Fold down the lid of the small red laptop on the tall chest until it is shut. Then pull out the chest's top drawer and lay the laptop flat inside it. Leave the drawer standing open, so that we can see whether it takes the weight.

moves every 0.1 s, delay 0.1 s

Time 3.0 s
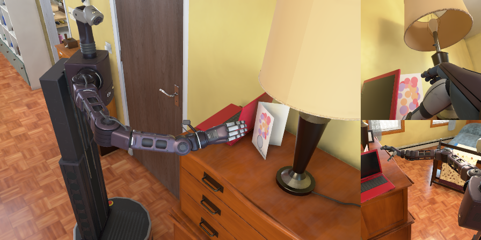C534 R547660476575528560560433456081t513490603i518589604m503590605r489590602l476588586e436655465

hold
R502499505
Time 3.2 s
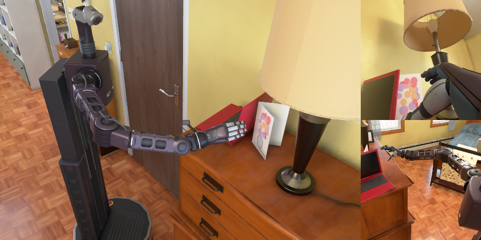C534 R547660476575527560560433455081t513490603i518589604m503590605r489590602l476588586e435655465

R508499512
R515499520
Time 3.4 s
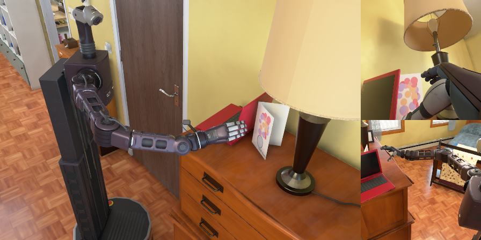C534 R548660477575527560560433455081t513490603i518589604m503590605r489590602l476588586e436655465

R520500525
R522500527
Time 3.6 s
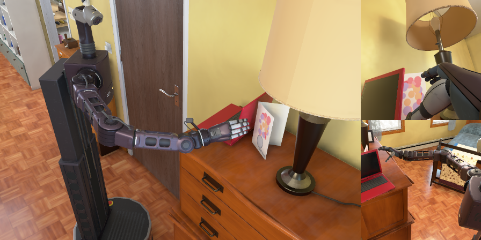C534 R551660480575528560560433455081t513490603i518589604m503590605r489590602l476588586e438656466

R522500527499500499500
R520500526497499497500
